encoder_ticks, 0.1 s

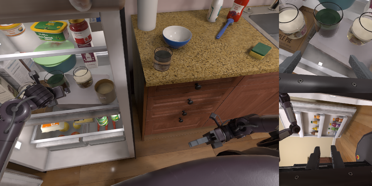R joints 9 77 -74 80 -16 76 89, 239 -314 33, 8 98 -17, 16 -18 -97, 24. L joints 23 28 -25 95 -32 -66 67, 632 210 127, 63 8 -77, 12 -99 -1, 110. Torso joints 706. Camera 123 -26 688, 56 -20 -80, -34 -94 0
2153,2927,1207,2959,1869,2916,3063,24,2306,2367,1766,3124,1683,1301,2812,110,706

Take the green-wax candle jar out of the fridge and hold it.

2153,2927,1207,2959,1870,2916,3062,24,2365,2348,1744,3035,1706,1334,2782,110,706
